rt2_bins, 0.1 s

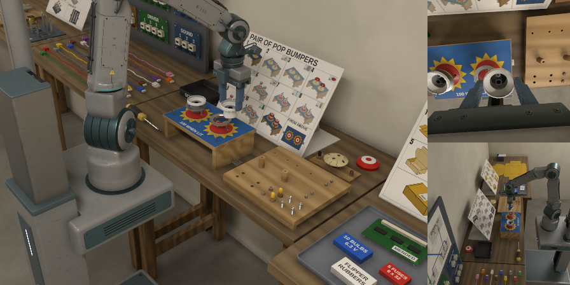R 418 -81 157, 0 0 -100, -1 -100 0, 58. Base. Camera -474 -1009 821, 56 63 -53, 75 -66 1

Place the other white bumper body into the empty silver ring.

0 127 133 125 128 128 128 127 128 128 128
